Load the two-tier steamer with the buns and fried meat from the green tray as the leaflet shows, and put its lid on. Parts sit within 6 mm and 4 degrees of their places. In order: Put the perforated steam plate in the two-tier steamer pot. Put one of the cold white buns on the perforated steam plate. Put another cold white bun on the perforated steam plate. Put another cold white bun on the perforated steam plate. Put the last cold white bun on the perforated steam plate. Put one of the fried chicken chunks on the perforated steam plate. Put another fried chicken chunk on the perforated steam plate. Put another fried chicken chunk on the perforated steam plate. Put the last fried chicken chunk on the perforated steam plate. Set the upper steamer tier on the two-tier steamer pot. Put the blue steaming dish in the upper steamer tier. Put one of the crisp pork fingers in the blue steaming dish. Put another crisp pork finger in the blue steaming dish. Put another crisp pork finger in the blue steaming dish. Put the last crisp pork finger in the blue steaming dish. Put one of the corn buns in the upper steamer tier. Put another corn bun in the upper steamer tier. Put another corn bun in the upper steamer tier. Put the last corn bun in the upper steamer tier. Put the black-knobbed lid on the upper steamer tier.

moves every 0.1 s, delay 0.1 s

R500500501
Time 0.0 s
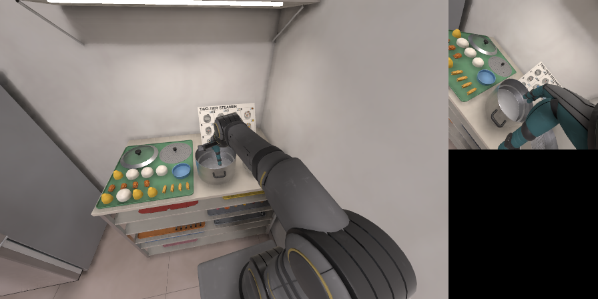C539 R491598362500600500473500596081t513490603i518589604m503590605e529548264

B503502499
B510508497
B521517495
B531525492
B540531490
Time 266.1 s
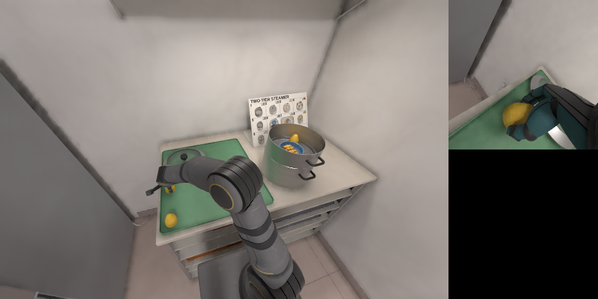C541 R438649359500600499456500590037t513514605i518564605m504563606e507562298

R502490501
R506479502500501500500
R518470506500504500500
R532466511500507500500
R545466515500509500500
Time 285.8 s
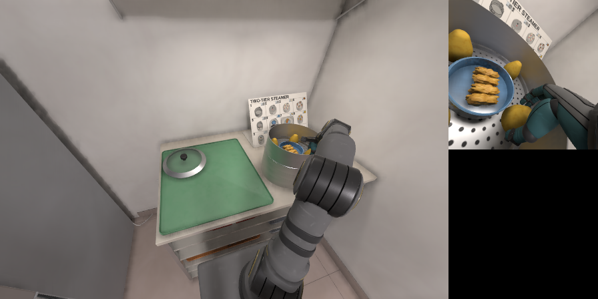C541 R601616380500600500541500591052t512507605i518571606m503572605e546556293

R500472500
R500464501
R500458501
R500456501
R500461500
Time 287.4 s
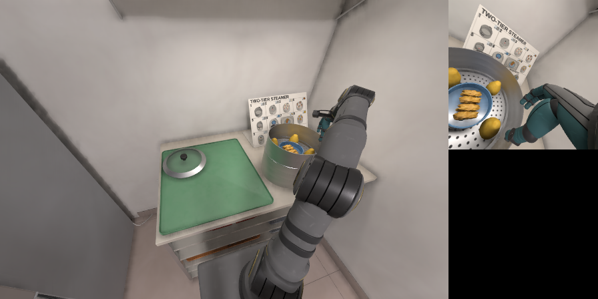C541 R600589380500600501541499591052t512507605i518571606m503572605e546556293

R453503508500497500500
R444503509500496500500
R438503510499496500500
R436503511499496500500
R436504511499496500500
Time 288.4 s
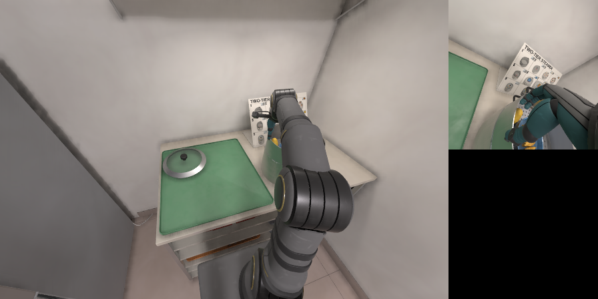C541 R548593388501600500530500595052t512507605i518571606m503572605e534552285

R437514511500496501500
R438516511500496501500
R438517511500496501500
R438518510500496500500
R438518510500496500500
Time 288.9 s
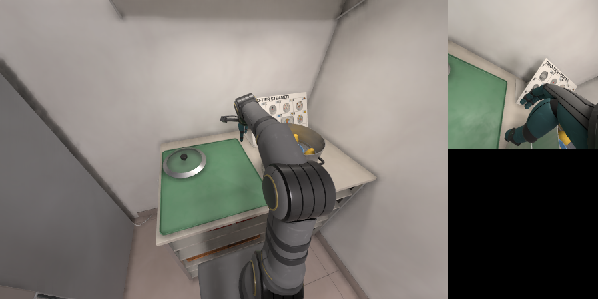C541 R517601393500600500524500597052t512507605i518571606m503572605e529553290

R439519510500495500500
R439519510500495500500
R439519510500496500500
R439519510500496500500
R439519510500496501500
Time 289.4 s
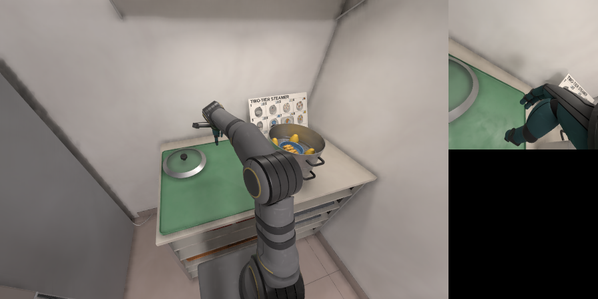C541 R489609398501600500517500599052t512507605i518571606m503572605e522559301

R439519510500496501500
R439519510501496501500
R439519510501496500500
R441518510501496500500
R444518509500496500500
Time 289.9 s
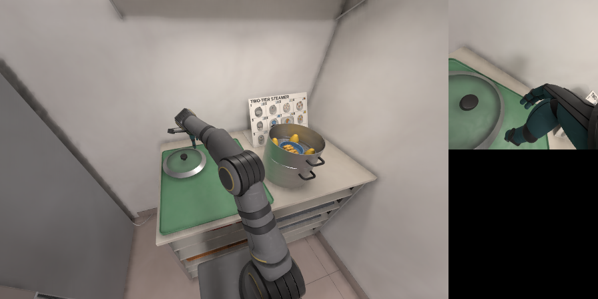C541 R462618402501600500511500599052t512507605i518571606m503572605e508571313

R452517508500496501500
R462517506
R477516504501498501500
R489514502
R497509501
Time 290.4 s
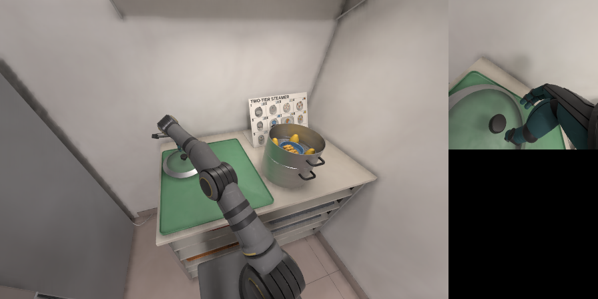C541 R447625404501600500507500600052t512507605i518571606m503572605e498585318

R500504501500500500500
hold
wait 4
R501499500
R502498500
hold
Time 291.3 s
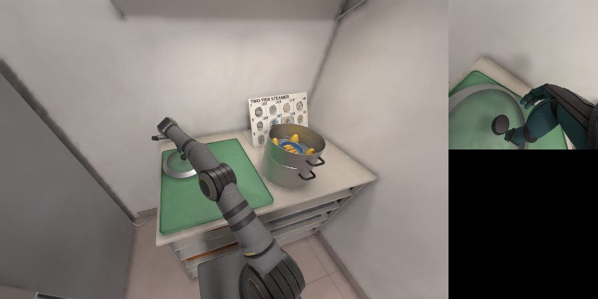C541 R446627405501600500507500600052t512507605i518571606m503572605e497586318

hold
hold
R501507499
R501515499
R501524499
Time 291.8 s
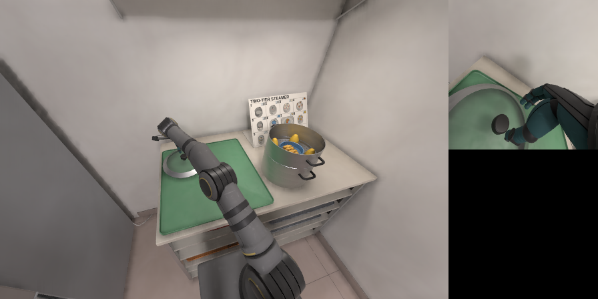C541 R446629404501600500507500600052t512507605i518571606m503572605e498585318

R501528499500500501500
R502529499
R502527499e503500503
R501521500
R500515500
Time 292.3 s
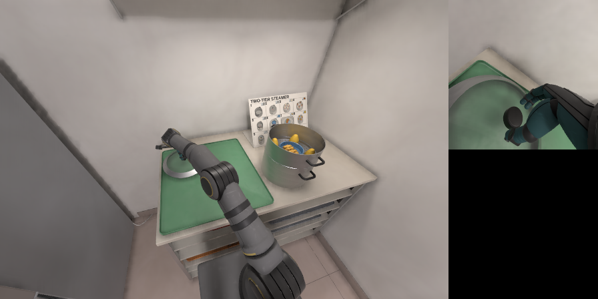C541 R447640404500600500507500600052t512507605i518571606m503572605e499585318

hold
R501503500
hold
Rt501502500i500498500m500497500
Rt501504500i500496500m500495500
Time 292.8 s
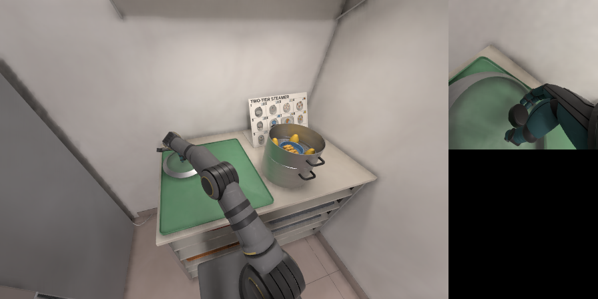C541 R446643404500600500507500600052t512507605i518571606m503571605e499586319

Ri500496500m500495500
Rt500504500i500495500m500495500
Rt500504500i500495500m500495500
Rt500504500i500495500m500495500
Rt500504500i500494500m500495500
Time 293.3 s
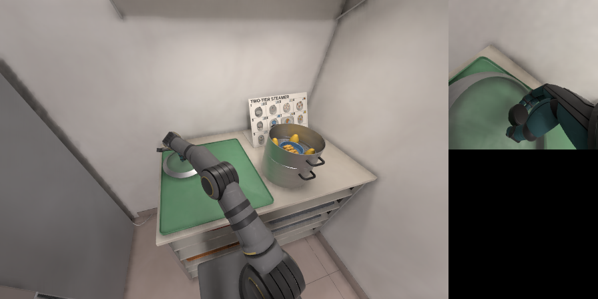C541 R446643404500600500507500600039t513512605i518565606m503564605e499586319

Rt500504500i500494500m500495500
Rt500505500i500499500m500494500
Rt500501500i500498500m500499500
Rt501515497i500489497m500496498
Rt502528491i499480494m501491496
Rt503537485i499474491m501487495
Ri499475491
Rt503536485i499473490m500486495
hold
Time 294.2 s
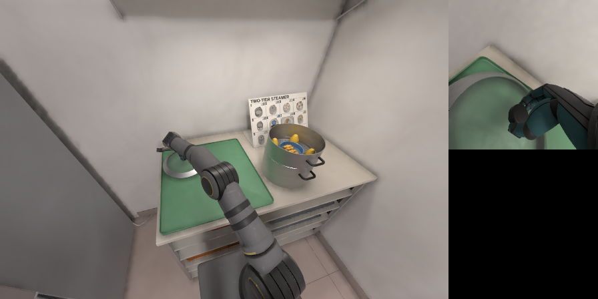C541 R446643404500600500507500600029t513518605i518560605m503559605e499586319

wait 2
R502490500
R505480499
R515467498
R526461495
R539458493
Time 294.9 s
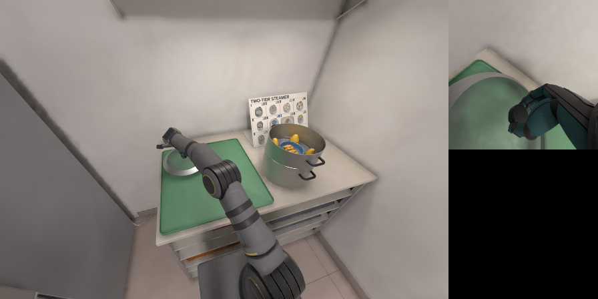C541 R451634403500600500507500600029t513518605i518560605m502559605e502580317

R547458491
R552460490
R553461489
R553462489
R554461490
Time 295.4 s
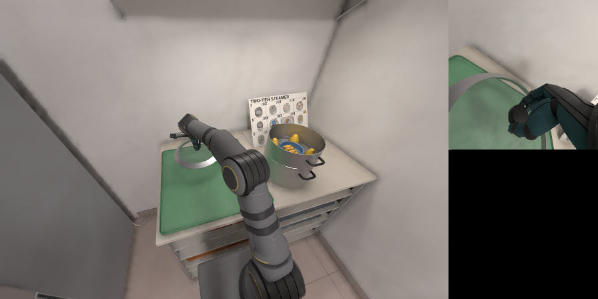C541 R470619399500600500507500600029t513518605i518560605m502559605e514566309

R554461490
R553461490
R552461490
R552462490
R553462490
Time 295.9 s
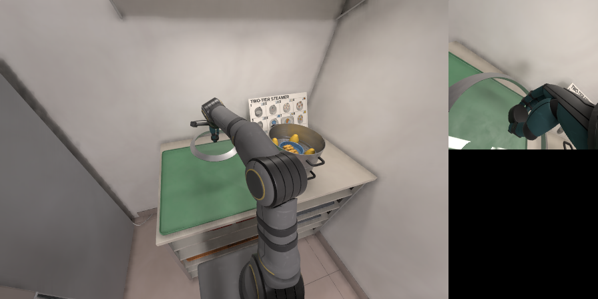C541 R496600394500600500507500600029t513518605i518560605m502559605e526555295

R553463490
R554464490
R556468490
R559475489
R561483490
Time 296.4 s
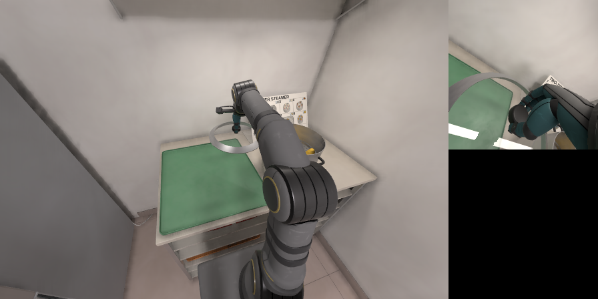C541 R520586389500600500507500600029t513518605i518560605m502559605e531552286

R563489492
R564492496
R565494500
R565494503
R565494504
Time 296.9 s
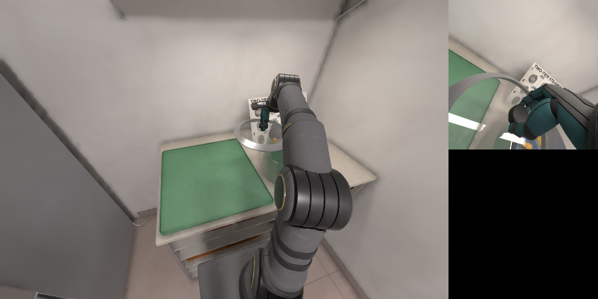C541 R546583387499600500507500600029t513518605i518560605m502559605e534552285

R564494505
R562494505
R559495505
R551496504
R542499503500501499500
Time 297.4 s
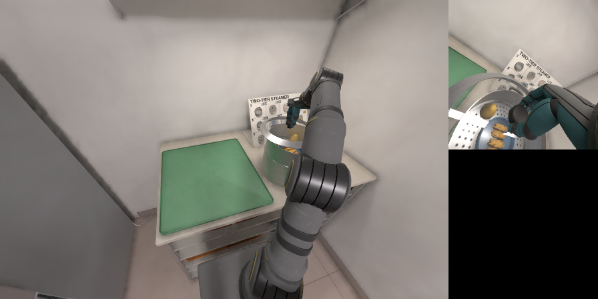C541 R574581389499600500507500600029t513518605i518560605m502559605e542556294

R526504502
R514509501
R504507500
hold
R499499500
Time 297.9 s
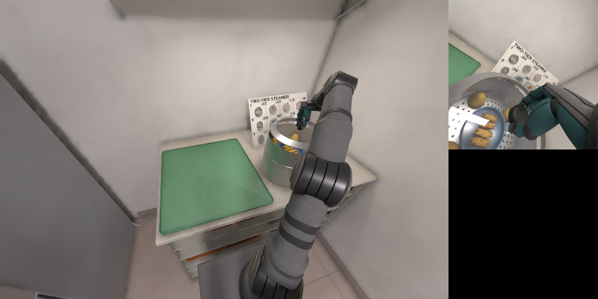C541 R583583390500600500507500600029t513518605i518560605m502559605e547559299

hold
hold
hold
hold
R499499500
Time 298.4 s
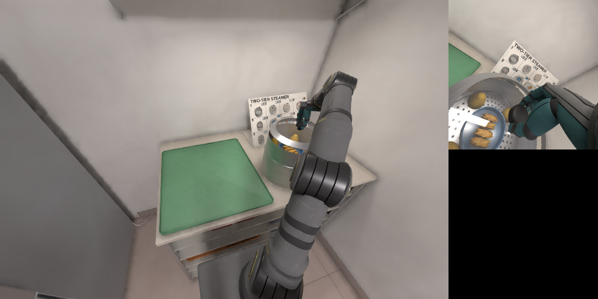C541 R583583390500600500507500600029t513518605i518560605m502559605e547559299

hold
hold
hold
R498503500500499501500
R498509500500499502500
R498512500499499502500
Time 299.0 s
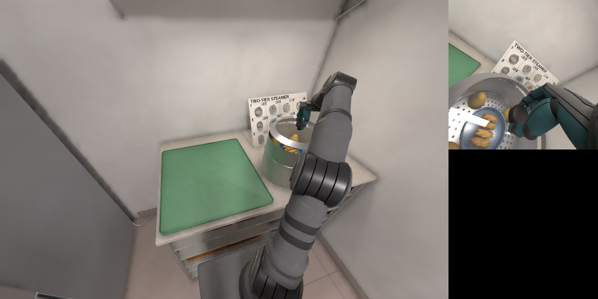C541 R583584390500600500507500600029t513518605i518560605m502559605e547559298

R499512500
R499510500500500501500
R499510500t502529490i499480494m501490497
R500506499t500510498i500493499m501497499
R500502500t500499500i500501500m500501500
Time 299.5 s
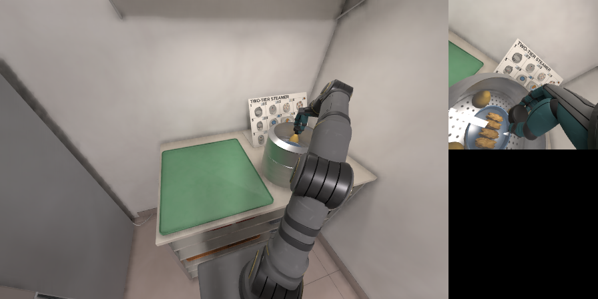C541 R582590390498600500507501600030t513517605i517560605m503559605e546558297

R500501500t500499500i500501500m500501500
Rt500498500i500501500m500501500
Rt500498500i500502500m500502500
Rt500494500i500505500m500505500
Rt500491499i500512499m500512499
Rt500493500i500509500m501509500
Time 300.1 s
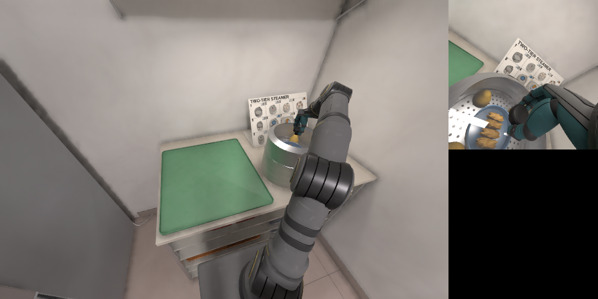C541 R582590390498600500507501600038t512513605i518564606m503563605e546558297

Rt500497500i500503500m501505500
hold
Rt500501500
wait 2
R500490500
R499478499t500497500i500503500m500503500
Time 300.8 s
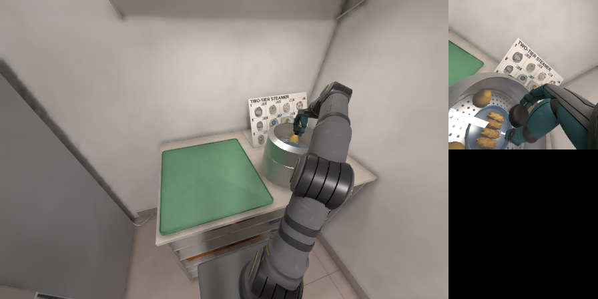C541 R582590390498600500507501600051t512508605i518571606m503571605e546558297

R496465491t500491500i500509500m500509500
R491460481t500491500i500509500m500509500
R484467464
R478478450
R475489442
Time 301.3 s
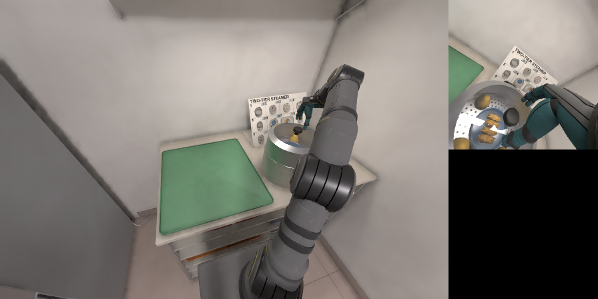C541 R580577384498600500507500600068t512499605i518579606m503580605e545556294

R475493442
R478495449
R482496457
R487497469
R491498479
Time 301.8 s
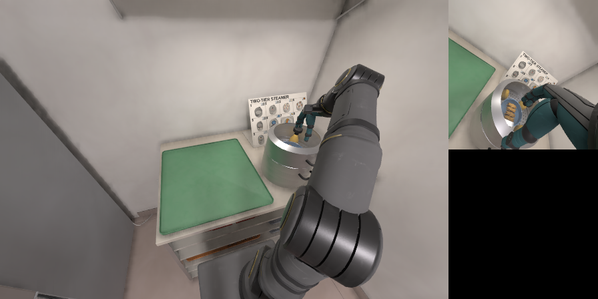C541 R569573360498600500507500600069t512498605i518580606m503580605e532551271

R495499490e492501494
R498499496
hold
hold
hold
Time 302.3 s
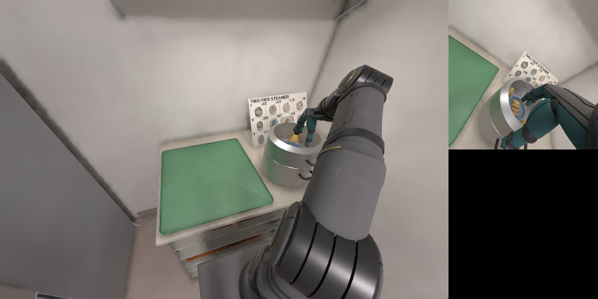C541 R567573354498600500507501600069t512498605i518580606m503580605e528551266

hold
hold
R501500501
R501500502
hold
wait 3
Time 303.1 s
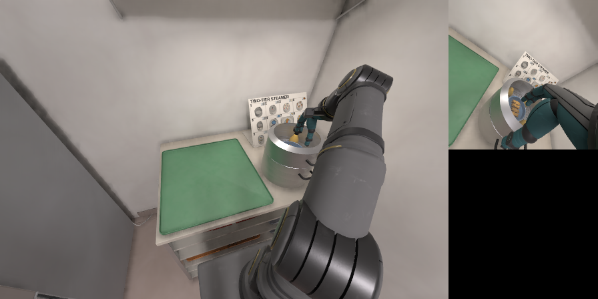C541 R567573354498600500507501600069t512498605i518580606m503580605e528551267

hold
hold
hold
hold
hold
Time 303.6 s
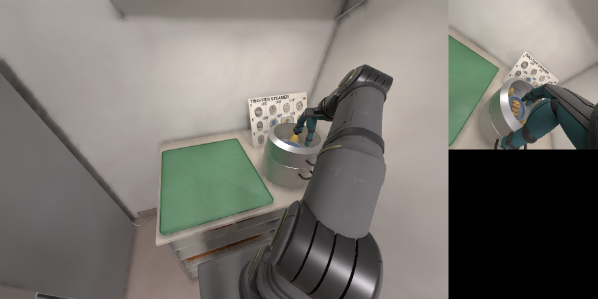C541 R567573354498600500507501600069t512498605i518580606m503580605e528551267

done
